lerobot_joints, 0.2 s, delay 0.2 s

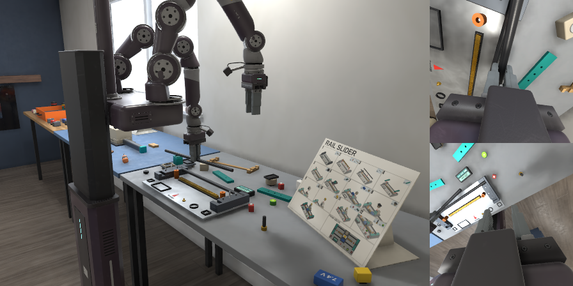R joints 34 10 10 127 0 32 -14, 303 -353 390, 0 0 -100, -35 -94 0, 39. L joints -24 42 50 86 2 1 118, 346 64 115, 1 0 -100, 99 12 1, 14. Torso joints 908. Base. Camera -503 -1185 567, 59 77 -24, 79 -61 -1
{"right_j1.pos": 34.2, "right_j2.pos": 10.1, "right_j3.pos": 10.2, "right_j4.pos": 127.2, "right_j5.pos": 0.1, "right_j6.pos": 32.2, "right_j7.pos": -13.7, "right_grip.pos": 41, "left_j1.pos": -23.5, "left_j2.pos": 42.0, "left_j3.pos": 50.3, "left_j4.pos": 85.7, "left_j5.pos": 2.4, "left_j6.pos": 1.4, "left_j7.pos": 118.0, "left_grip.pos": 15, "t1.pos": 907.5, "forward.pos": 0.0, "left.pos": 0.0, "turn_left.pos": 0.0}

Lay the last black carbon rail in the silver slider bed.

{"right_j1.pos": 34.1, "right_j2.pos": 11.8, "right_j3.pos": 7.5, "right_j4.pos": 128.5, "right_j5.pos": 0.1, "right_j6.pos": 31.8, "right_j7.pos": -13.6, "right_grip.pos": 41, "left_j1.pos": -39.8, "left_j2.pos": 25.3, "left_j3.pos": 86.9, "left_j4.pos": 65.5, "left_j5.pos": 8.4, "left_j6.pos": 1.8, "left_j7.pos": 124.1, "left_grip.pos": 0, "t1.pos": 907.7, "forward.pos": -0.2, "left.pos": 0.1, "turn_left.pos": 0.0}
